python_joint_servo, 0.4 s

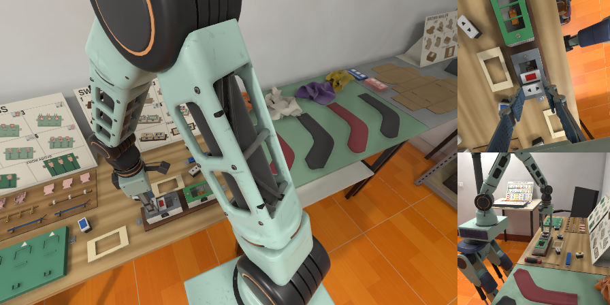R joints -22 25 13 122 -9 34 -50, 370 218 93, 0 0 -100, -100 -2 0, 43. Torso joints 335. Base. Camera -8 106 688, 60 -25 -76, -38 -93 0
arm.servo_j([-0.378, 0.432, 0.220, 2.125, -0.161, 0.596, -0.875])
arm.gripper.move(0.043)
torso.move(0.335)
base.move(0.000, 0.000, 0.000)

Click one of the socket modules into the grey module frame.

arm.servo_j([-0.386, 0.483, 0.208, 2.134, -0.178, 0.530, -0.864])
arm.gripper.move(0.034)
